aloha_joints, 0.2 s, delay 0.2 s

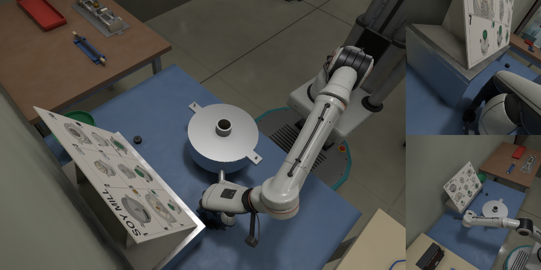R joints -19 50 61 -63 75 88, 827 123 22, 16 6 -98, 36 -93 0, 11, tips 21 43 176, 22 88 178, 9 62 97, -14 57 86, -30 57 78. Torso joints 344. Base. Camera 1032 284 888, -37 -42 -83, -78 62 4
[-0.329, 0.875, 1.073, -1.098, 1.312, 1.529, 0.08, 0.021, 0.043, 0.176, 0.022, 0.088, 0.178, 0.009, 0.062, 0.097, -0.014, 0.057, 0.086, -0.030, 0.057, 0.078, 0.344, 0.000, 0.000, 0.000]

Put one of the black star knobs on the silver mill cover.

[-0.331, 0.812, 1.122, -1.095, 1.313, 1.506, 0.00, 0.024, 0.061, 0.171, 0.025, 0.071, 0.172, 0.009, 0.062, 0.090, -0.014, 0.059, 0.081, -0.030, 0.059, 0.073, 0.344, 0.000, 0.000, 0.000]
